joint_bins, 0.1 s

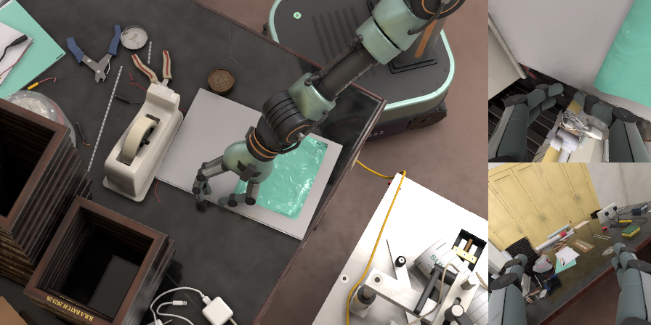R joints -20 22 96 132 -25 0, 510 -253 283, 90 43 -7, 37 -83 -41, 126, tips 0 -75 146, 12 74 147, -12 74 147. L joints 5 22 48 20 -16 -42, 505 499 26, 61 22 -76, -72 55 -42, 21, tips 0 15 140, 12 -17 143, -12 -29 144. Torso joints 904. Camera 559 935 1453, -8 -32 -94, -97 25 0

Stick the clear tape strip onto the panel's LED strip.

128 128 128 128 128 128 255 128 128 128 128 128 128 128 128 128 128 128 128 128 128 128 34 128 140 132 128 119 131 128 122 130 128
